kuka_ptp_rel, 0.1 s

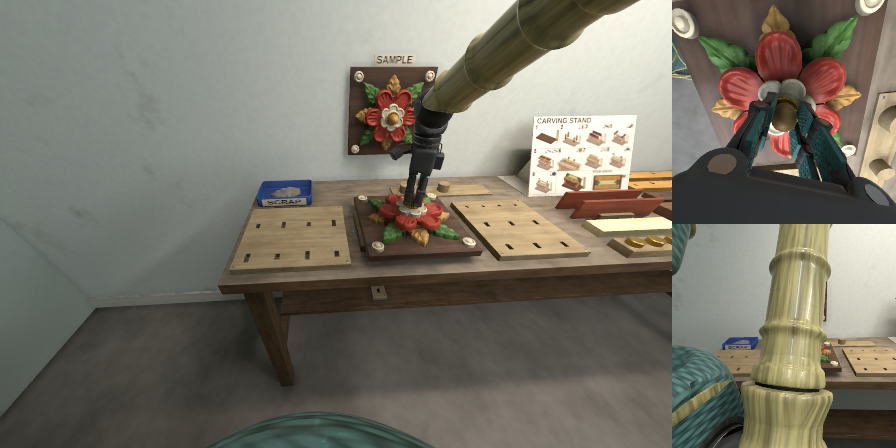R joints 152 -3 19 95 -7 -58 114, 738 -21 80, 0 0 -100, 100 -3 0, 27. Torso joints 414. Camera 133 26 406, 76 24 -60, 30 -96 0

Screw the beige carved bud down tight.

PTP_REL {A1 -0.28, A2 1.32, A3 1.53, A4 0.17, A5 -2.18, A6 -0.23, A7 -5.41}
GRIP(39.7)
